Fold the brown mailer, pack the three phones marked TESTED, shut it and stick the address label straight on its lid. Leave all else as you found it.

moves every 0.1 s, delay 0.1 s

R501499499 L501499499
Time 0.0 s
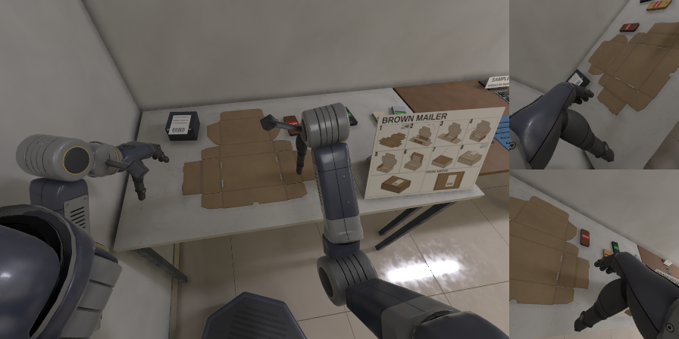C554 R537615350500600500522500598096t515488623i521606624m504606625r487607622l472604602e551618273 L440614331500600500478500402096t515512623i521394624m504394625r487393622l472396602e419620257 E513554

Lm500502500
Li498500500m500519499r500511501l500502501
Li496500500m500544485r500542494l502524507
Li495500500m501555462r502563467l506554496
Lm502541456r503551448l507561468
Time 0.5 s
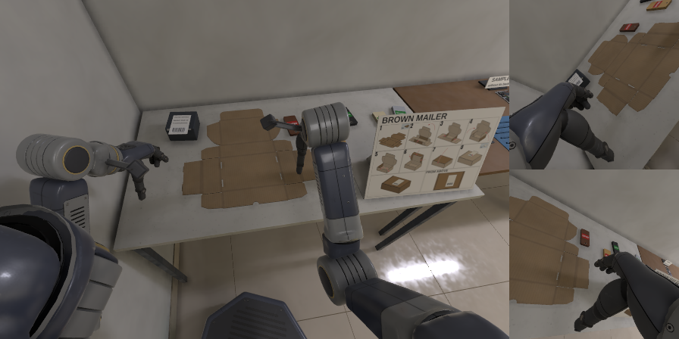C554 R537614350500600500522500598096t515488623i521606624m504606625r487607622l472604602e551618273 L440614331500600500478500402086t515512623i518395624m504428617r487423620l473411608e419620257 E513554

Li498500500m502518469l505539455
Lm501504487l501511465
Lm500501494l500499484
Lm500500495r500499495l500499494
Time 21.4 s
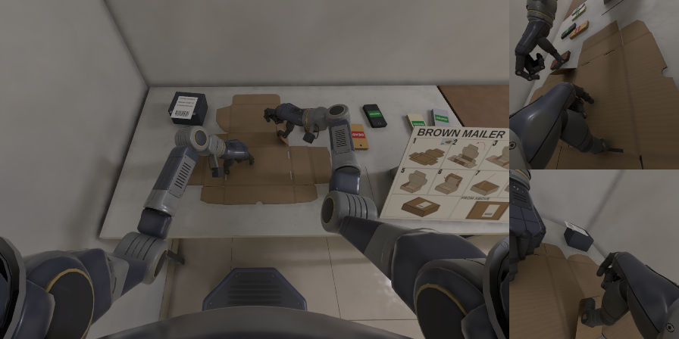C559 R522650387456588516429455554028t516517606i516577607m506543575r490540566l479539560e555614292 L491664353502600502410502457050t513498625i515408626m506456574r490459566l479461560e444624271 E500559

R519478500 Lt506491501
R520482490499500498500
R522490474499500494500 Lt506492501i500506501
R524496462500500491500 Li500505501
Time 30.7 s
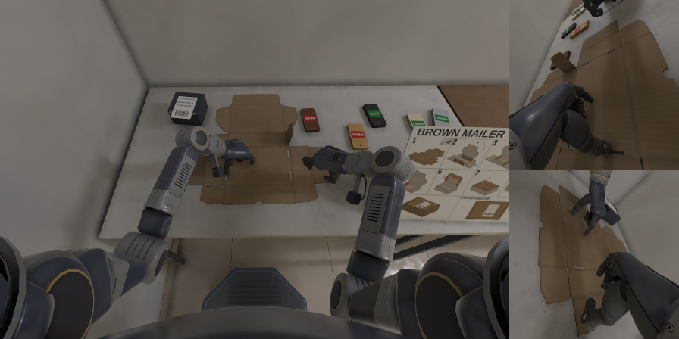C559 R554652339500598518417489555028t516517606i516577607m506543575r490540566l479539560e557629250 L491664353501600502410502457055t515501625i515405625m506456574r490459566l479461560e443624271 E500559

R499531500500500497500 Li501505501
R499524500
R499513499
hold
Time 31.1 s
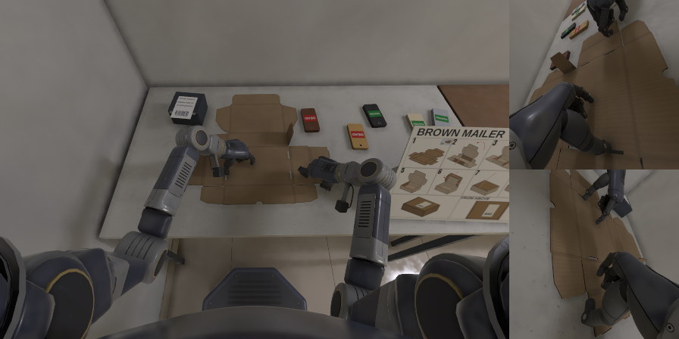C559 R554665339504598518417493555028t516517606i516577607m506543575r490540566l479539560e556629246 L491664353501600502410502457055t515501625i515406625m506456574r490459566l479461560e443624271 E500559

hold
Lt503501499
hold
hold
Li500504501
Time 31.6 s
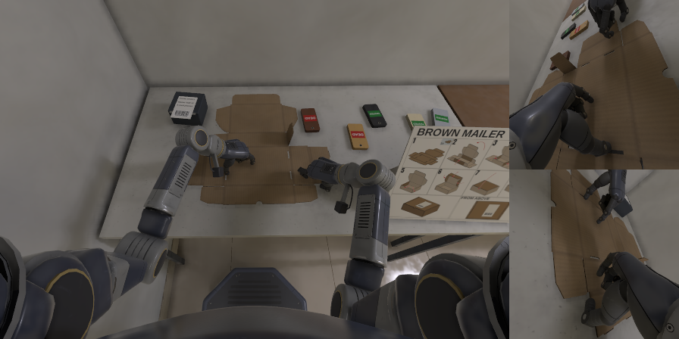C559 R554665339504598518417493555028t516517606i516577607m506543575r490540566l479539560e556629246 L492664353502600502410503457055t515501624i515406625m506456574r490459566l479461560e443624271 E500559

R500499501
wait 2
Lt503500501
hold
R500504499
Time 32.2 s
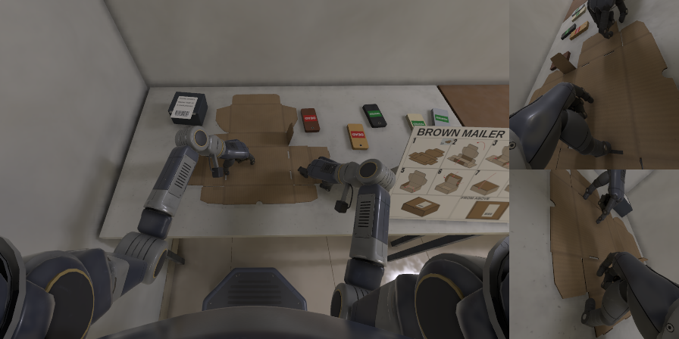C559 R554665339504598518417493555028t516517606i516577607m506543575r490540566l479539560e556629246 L492664353502600502409503458055t515501624i515406626m506456574r490459566l479461560e443624271 E500559

R500510499
R499511499
R498507500 Li501503501
R496503500 Lt504501500
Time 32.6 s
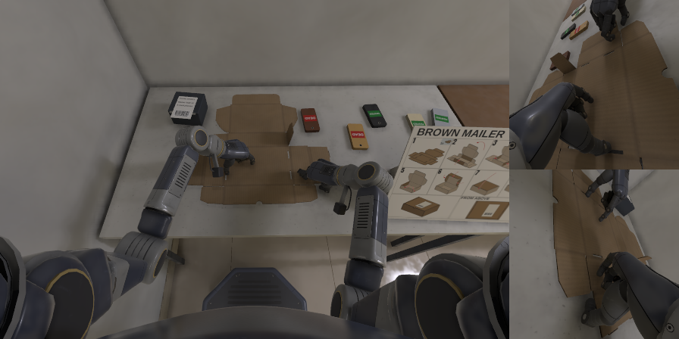C559 R554668339504598518417493556028t516517606i516577607m506543575r490540566l479539560e556629245 L491664353502600502409502458055t515501624i515406626m506456574r490459566l479461560e443624271 E500559

R495502500
R494502499i500500501
R494501499
R496500499
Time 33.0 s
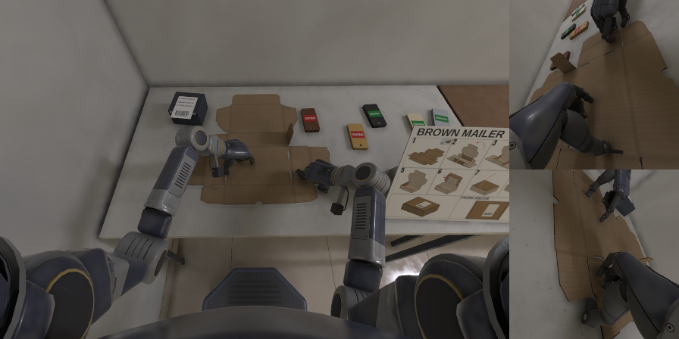C559 R553668339504598518417493556027t516517606i516576607m506543575r490540566l479539560e556629245 L491664353502600502409503458055t515501624i515406626m506456574r490459566l479461560e443624272 E500559

R497498499500500501500
R497495499501500502500i500501501
R498491499501500504500i500501500 Li500502500
R497489499502500506500
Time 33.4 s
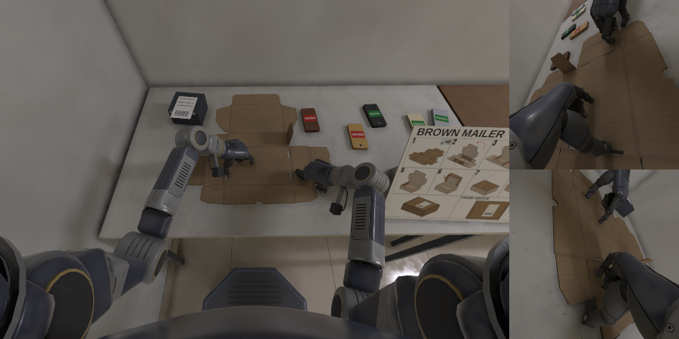C559 R552667339503598519417492556028t515516607i516576608m506543575r490540566l479539560e556629244 L491664353502600502409503458055t515501624i515406626m506456574r490459566l479461560e443624271 E500559

R497487499503500509500t502501499
R495484499503500512500
R494482499503500513500t503502499 Li501502500
R493486499503500511500
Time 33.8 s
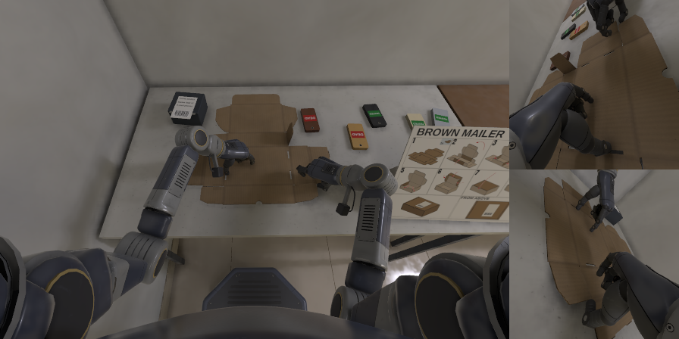C559 R551662339490597523419479555029t515516607i516577608m506543575r490540566l479539560e556629245 L491664353502600502409503458055t515501624i515406626m506456574r490459566l479461560e443624271 E500559

R495493499t503502499
Lt504500500
hold
Li501501500
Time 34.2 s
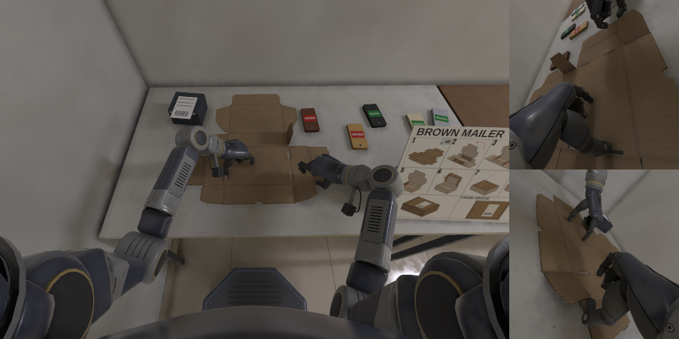C559 R550658339481595525422470555028t515517606i516577608m506543575r490540566l479539560e555629245 L491664353502600502409502458055t515501624i515406625m506456574r490459566l479461560e443624272 E500559

R494497499501500504500
R492491499503500509500t503501500 Lt504500501
R490487499503500513500 Li500502501
R488487499501500514500
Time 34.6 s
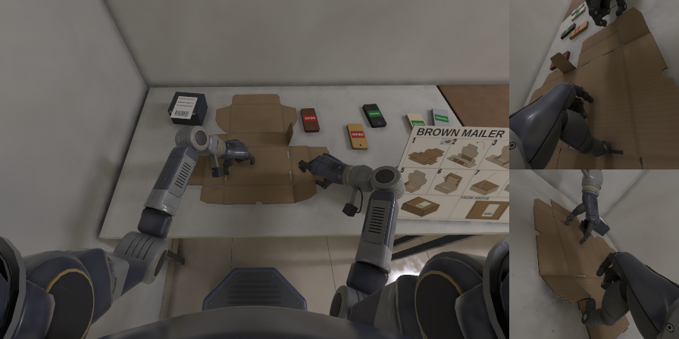C559 R549656339476593527424464554027t516518606i516577608m506543575r490540566l479539560e555629244 L491664353502600502410502458055t515501624i515405625m506456574r490459566l479461560e443624272 E500559

R494493499500500507500
R507502499499500495500 Lt504500500
R516516500499500489500t502500500
R518534501498500488500t499499500
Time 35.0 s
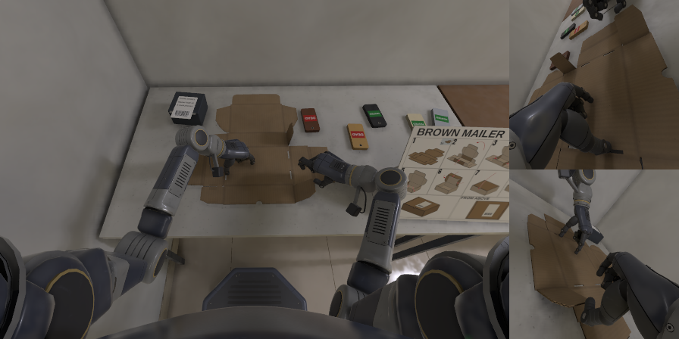C559 R548653339469591527426459554027t518518606i516577608m506543575r490540566l479539560e556629245 L491664353501600502409502458055t515501625i515405625m506456574r490459566l479461560e443624272 E500559

R511536500498500491500t498499500
R499520500
R491505499
R491497499
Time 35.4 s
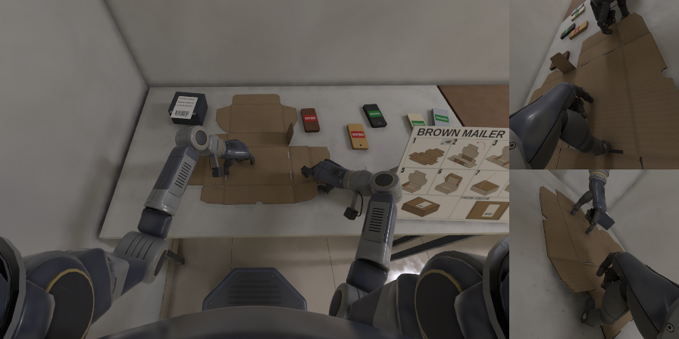C559 R553665339480595525422469554027t517518606i516577608m506543575r490540566l479539560e556629245 L491664353502600502409502458055t515501625i515405625m506456574r490459566l479461560e443624271 E500559

R493489499500500502500
R494481500502500506500
R492476500503500511500 Lt504501500
R490476499502500514500
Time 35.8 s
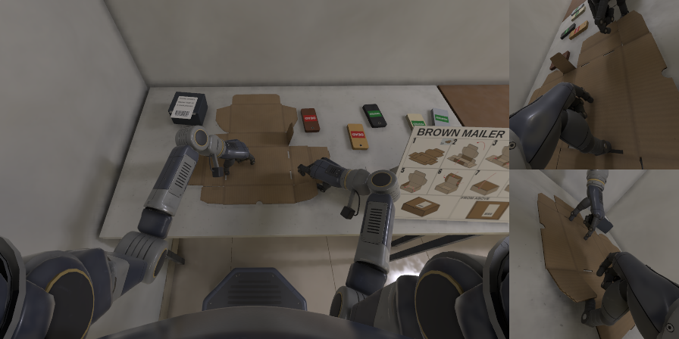C559 R550661339477594527423465554028t516517606i516577608m506543575r490540566l479539560e556629244 L491664353502600502409502458055t515501625i515405625m506456574r490459566l479461560e443624272 E500559

R486478499500499513500
R481481500497498509500
R476486500494496506500
R473493500493495505500
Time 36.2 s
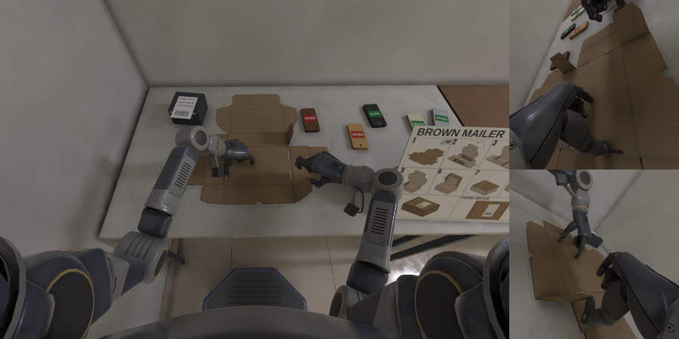C559 R543651338460588526430453553028t516517606i516577608m506543575r490540566l479539560e556629245 L491664353502600502409502458055t515501624i515406625m506456574r490459566l479461560e443624272 E500559

R471499501495496504500
R471503500497498503500
R471507499498499499500
R471511499498500493500
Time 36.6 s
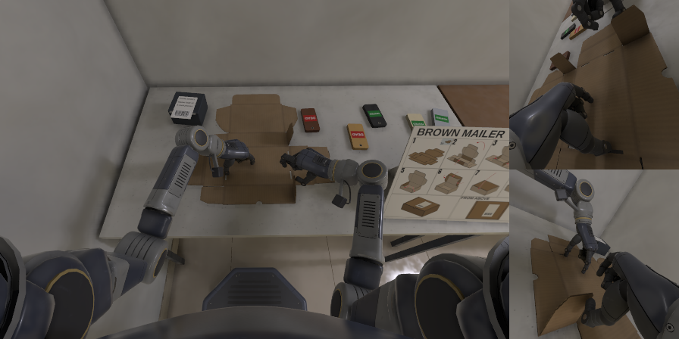C559 R531649338454587516430453553028t516517606i516577608m506543575r490540566l479539560e556629246 L491664353502600502409502458055t515501624i515406625m506456574r490459566l479461560e443624271 E500559

R473515500497500488500
R475520500496499485500 Li501502500
R479523500496499485500
R485523500497500487500
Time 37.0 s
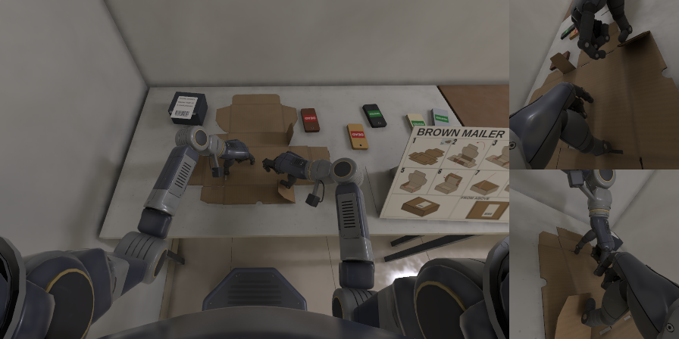C559 R519657338468594511423467554028t516517606i516577608m506543575r490540566l479539560e557629246 L491664353502600502409502458055t515501624i515405625m506456574r490459566l479461560e443624271 E500559

R491517500498500491500
R496507499499500496500
R503494499501500502500
R510481499503500510500 Li500502501
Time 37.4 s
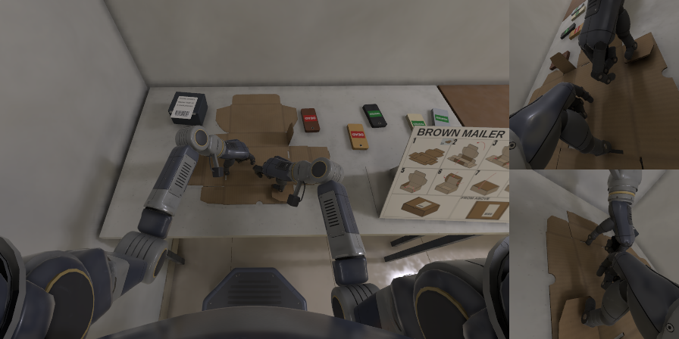C559 R515664338481598508419480555028t516517606i516577608m506543575r490540566l479539560e557629247 L491664353501600502409502458055t515501624i515405625m506456574r490459566l479461560e443624271 E500559

R515477500504501514500t500499501 Lt503501500
R517482500504501512500
R517486500503501511500t500499500
R516487500503500510500t500500499
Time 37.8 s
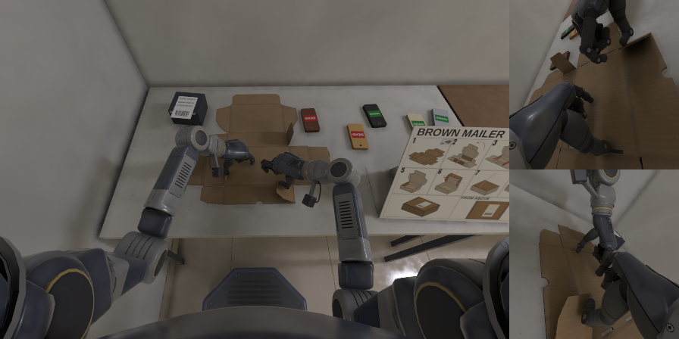C559 R520656338466593513424465554028t516517607i516577608m506543575r490540566l479539560e557629245 L491664353502600502409502458055t515501624i515405626m506456574r490459566l479461560e443624272 E500559

R516482500502500508500
R517471500
R518464500
R518463500
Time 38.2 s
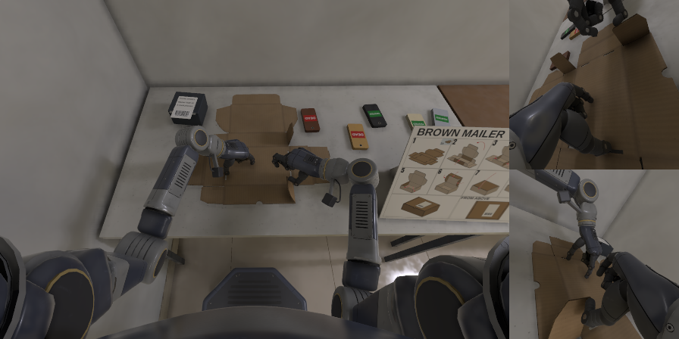C559 R527646338456588516429455553028t516517606i516577608m506543575r490540566l479539560e556629246 L491664353502600502409502458055t515501624i515405626m506456574r490459566l479461560e443624271 E500559

R514472500
R507487500
hold
hold
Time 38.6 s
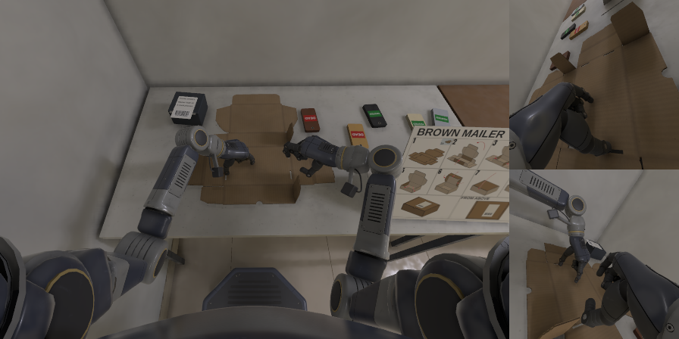C559 R533635338456588516428455553028t516517606i516577608m506543575r490540566l479539560e557629251 L491664353502600502409502458055t515501624i515405626m506456574r490459566l479461560e443624271 E500559

hold
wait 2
Rt500498504i499503505
Rt503491513i498512514
Rt500481517i498522516
